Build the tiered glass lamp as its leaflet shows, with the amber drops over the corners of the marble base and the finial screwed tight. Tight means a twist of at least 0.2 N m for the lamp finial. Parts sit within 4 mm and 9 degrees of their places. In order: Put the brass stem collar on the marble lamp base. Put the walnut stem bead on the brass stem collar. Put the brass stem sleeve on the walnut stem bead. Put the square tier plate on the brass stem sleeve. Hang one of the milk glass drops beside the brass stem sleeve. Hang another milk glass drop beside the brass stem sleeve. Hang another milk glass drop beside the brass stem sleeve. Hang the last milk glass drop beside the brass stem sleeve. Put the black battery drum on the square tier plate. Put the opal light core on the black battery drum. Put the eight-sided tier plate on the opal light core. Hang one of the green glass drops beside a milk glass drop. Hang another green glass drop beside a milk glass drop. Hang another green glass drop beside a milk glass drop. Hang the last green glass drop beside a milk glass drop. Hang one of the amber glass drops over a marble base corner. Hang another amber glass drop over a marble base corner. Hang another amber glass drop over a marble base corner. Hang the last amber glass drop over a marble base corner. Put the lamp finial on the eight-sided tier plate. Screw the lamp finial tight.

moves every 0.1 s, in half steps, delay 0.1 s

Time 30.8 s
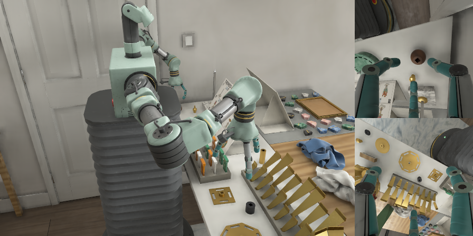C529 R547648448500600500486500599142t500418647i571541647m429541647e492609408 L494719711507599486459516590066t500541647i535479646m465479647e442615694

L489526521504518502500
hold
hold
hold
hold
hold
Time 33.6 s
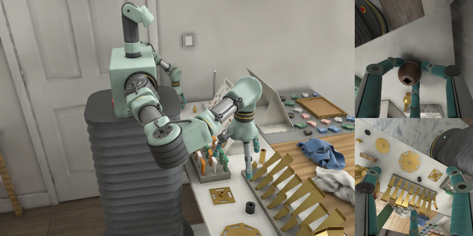C529 R547648448500600500486500599142t500418647i571541647m429541647e492609408 L495735713505599487464514592052t500532646i532485647m468485647e446632693

Lt500499500m505496500
Li495499499
Li494500499m506499499
Lm506500499
L497498499m507501499
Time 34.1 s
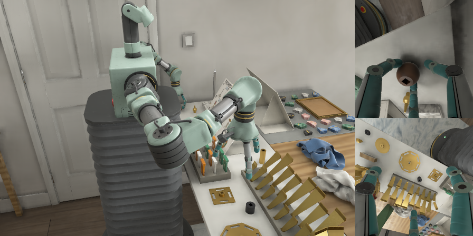C529 R547648448500600500486500599142t500418647i571541647m429541647e492609408 L495735713505599487464514592055t500533647i531481648m468481648e446632693

L497478499i493501498
L499452498500498500500i493502498m508502499
L507418493500486500500m508502498
L519394486500472500500i492502498m509503498
L536378475500462500500i492502498
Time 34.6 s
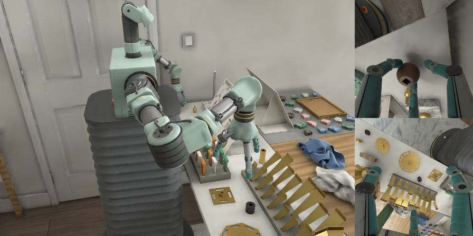C529 R547648448500600500486500599142t500418647i571541647m429541647e492609408 L496726712506599488460514591054t500533647i531482647m469481648e444622694

L551376468500458500500i491503497m509503497
L563380465499456498500m510503497
L570384468499454498500i490502497
L572384476499454498500m510502497
L572382483498456501500m511502497
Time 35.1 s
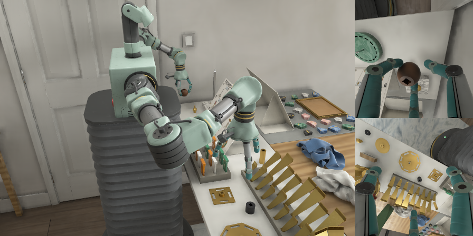C529 R547648448500600500486500599142t500418647i571541647m429541647e492609408 L510698706510599491432514572052t500533647i531484647m469484647e442610694

L571382493498456501500i489502497
L570380503500456500500
L568382514500454500500m512502497
L564382524500456500500i488501497e570568499
L563388529499456498500m512501497e591558495
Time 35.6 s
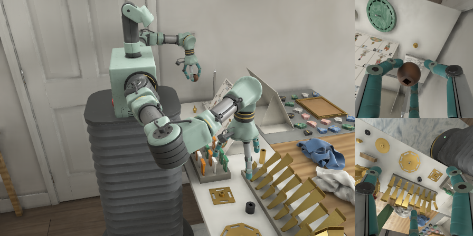C529 R547648448500600500486500599142t500418647i571541647m429541647e492609408 L524674707512599494414513549052t500533647i531484646m470484647e449620694

L566394530500458500500i487501497m513501497e608528492
L571414527500460500500e610506488
L576434523500464500500i486501497e609480486
L577468518500472500500m514501497e598474483
L575500514500478500500e587478481
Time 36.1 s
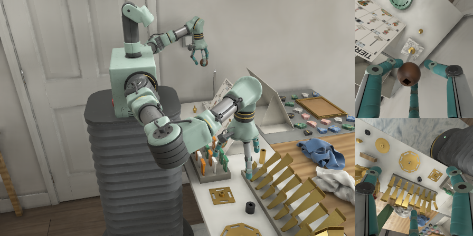C529 R547648448500600500486500599142t500418647i571541647m429541647e492609408 L539655713514599497403514521052t500533647i531483647m470484647e471622692

L566530511i485502497e573492481
L556548510502492499500e558498483
L535542507m515502497e533498489
L517526504e517496494
Li484502496m516502496e508496497
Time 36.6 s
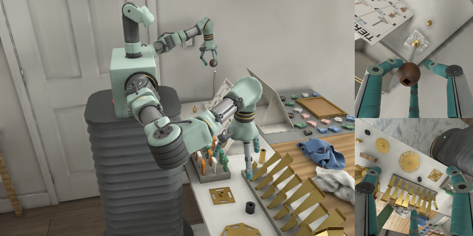C529 R547648448500600500486500599142t500418647i571541647m429541647e492609408 L552661716513599498402513513052t500533647i530483647m469483647e481621689

hold
Lm516502496
Lm517502496
Li483503495
L501502497500504500500m517502495
L505502497499510498500
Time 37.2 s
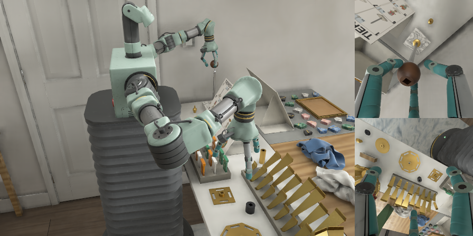C529 R547648448500600500486500599142t500418647i571541647m429541647e492609408 L552662716514599498402514513052t500533647i530483647m470483647e481621689

L505506497i482503495m518502495
L503510498
L499514498
L499514498
L496514498i481503494m519502494
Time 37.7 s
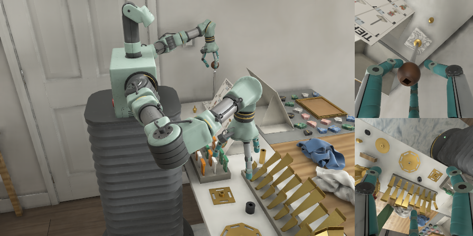C529 R547648448500600500486500599142t500418647i571541647m429541647e492609408 L553663716514599497403515517052t500533647i530483647m470483647e482621689

L496516498
L496516498
L497516499i480503494
L497514499
L497516499m520502494
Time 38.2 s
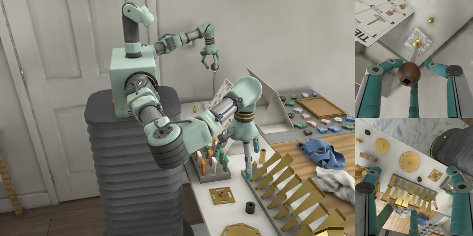C529 R547648448500600500486500599142t500418647i571541647m429541647e492609408 L553666716514599497403515517052t500533647i530483647m470483647e481623689

L499516498
L499514498
L498514497i479504493
L496514498m521502493
L496512498
